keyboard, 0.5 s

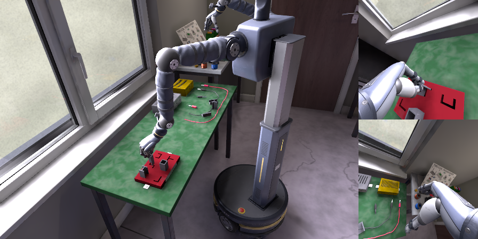R 195 392 1722, 0 100 0, -62 0 78, 96, tips 15 -12 123, 21 106 124, 4 106 125, -13 107 122, -28 104 102. L -223 802 923, -5 100 7, 94 2 34, 0, tips 14 -40 124, 24 -51 126, 6 -54 125, -10 -43 56, -22 -42 51. Base. Camera 892, -4 55 84, 100 8 0

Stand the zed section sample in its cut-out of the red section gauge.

L> a2 f11 s2 k2 q4
